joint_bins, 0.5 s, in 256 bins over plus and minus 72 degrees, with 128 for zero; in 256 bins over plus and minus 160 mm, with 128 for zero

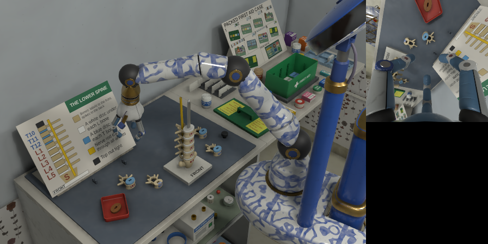R joints -16 34 19 66 -17 76 46, 574 236 1076, 13 -4 -99, 97 -19 14, 57, tips 0 -36 147, 31 18 147, -32 18 147. Torso joints 521. Base. Camera -268 1214 2102, 43 -67 -61, -85 -53 -1

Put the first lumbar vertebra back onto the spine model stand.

130 147 130 133 126 112 131 102 128 128 128 128 128 128 128 128 128 127 128 128 128
